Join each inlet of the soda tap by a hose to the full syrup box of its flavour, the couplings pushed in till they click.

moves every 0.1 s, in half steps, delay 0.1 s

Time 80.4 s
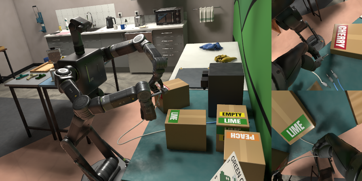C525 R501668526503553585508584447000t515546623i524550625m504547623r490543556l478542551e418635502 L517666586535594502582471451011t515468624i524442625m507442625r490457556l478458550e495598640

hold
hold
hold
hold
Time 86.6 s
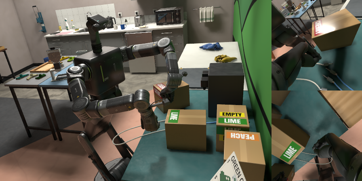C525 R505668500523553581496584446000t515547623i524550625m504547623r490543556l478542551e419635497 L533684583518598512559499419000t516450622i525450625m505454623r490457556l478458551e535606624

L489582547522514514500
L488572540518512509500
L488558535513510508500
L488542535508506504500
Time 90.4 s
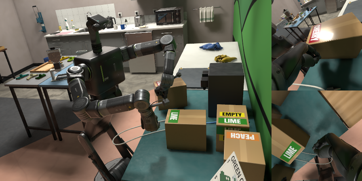C525 R505668500523553581496584446000t515547623i524550625m504547623r490543556l478542551e419635497 L527685606516598514551504414000t516449621i525446626m505458619r490459560l478459554e541605640

R517482527480502499500 L522398504474494487500i499487499r500500504
R526474541473504499500 L527412518471494483500t499515501i499491499m500488501l501501503
R530470547467504498500 L530428533470494482500r500500502l500500502
R533470555463502499500 L533446545470494484500r500501501
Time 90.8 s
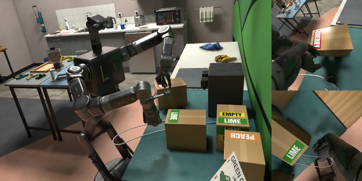C525 R510665507525567570495573432000t515547623i524550625m504547623r490543556l478542551e422633497 L533663608528596492554478419031t515476624i524431625m506430625r490459565l479461559e539590661

R537470560461502500500 L535462551471494483500r500501501l500500501
R539478568461504500500 L532474550475494485500
R541484576460504498500 L526480545479494488500
R542492585461504500500e571474539 L519484535483496490500e482506569
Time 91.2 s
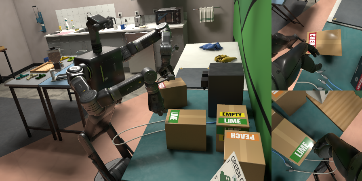C525 R517661518526582550493554416000t515547623i524550625m504547623r490543556l478542551e430629500 L540658616537590477554459427032t515477625i524430625m506430625r490460566l479461560e537590678

R545498593461504500500e582474552 L513488525487496492500e485506549
R545502597463504499500e589462565 L505494514494498495500
R548508601463504499500e591446578
R547516599464504501500e587450591
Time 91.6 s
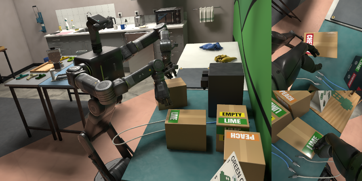C525 R528661537526593525490528404000t515547623i524550625m504547623r490543556l478542551e446623510 L543656620542586471554451431032t515477625i524430625m506430625r490460566l479461560e535592689

R543530594464504501500e583478603
R533556577468502500500
R524578556474502501500 L496496498
R514598531483502500500
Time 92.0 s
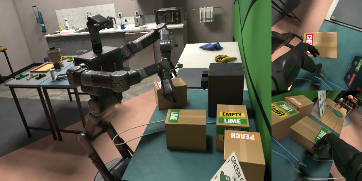C525 R537671554526597500488503401000t515547623i524550625m504547623r490543556l478542551e463618530 L543656621542586471554451431032t515477625i524430625m506430625r490460566l479461560e535592689

R506604515489502498500e511584541
R502604506492500498500e501594533
R499594503493500500500e497588534
R499582498493500500500e493572529
